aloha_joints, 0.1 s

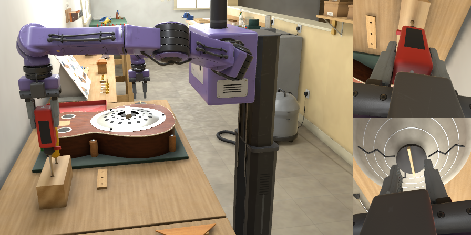R joints 132 110 41 137 -66 -116 -19, 324 -370 66, 0 0 -100, 100 0 0, 36. L joints 116 40 58 56 79 109 -115, 626 380 219, 0 0 -100, 100 0 0, 46. Torso joints 784. Base. Camera 439 1378 552, -15 -93 -32, -99 17 -2
[2.026, 0.701, 1.015, 0.983, 1.383, 1.895, -2.000, 0.49, 2.312, 1.925, 0.721, 2.393, -1.159, -2.018, -0.334, 0.38, 0.784, 0.000, 0.000, 0.000]

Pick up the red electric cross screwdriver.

[2.148, 0.679, 0.980, 0.979, 1.362, 2.029, -2.065, 0.38, 2.311, 1.929, 0.723, 2.395, -1.160, -2.020, -0.335, 0.38, 0.785, 0.000, 0.000, 0.000]
